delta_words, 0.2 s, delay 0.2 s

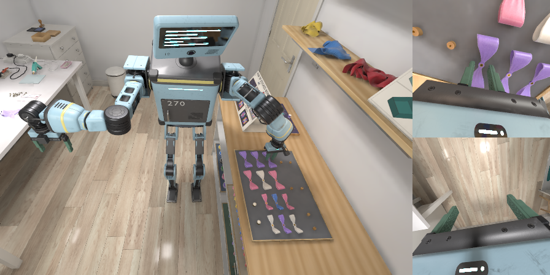R -624 742 645, 0 100 0, 100 0 6, 110. L 468 940 834, -1 100 0, -98 -1 -21, 30. Base. Camera 969, 6 69 72, 100 -8 0

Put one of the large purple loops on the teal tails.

L left 1 down 10 tipaway 0 B500500500
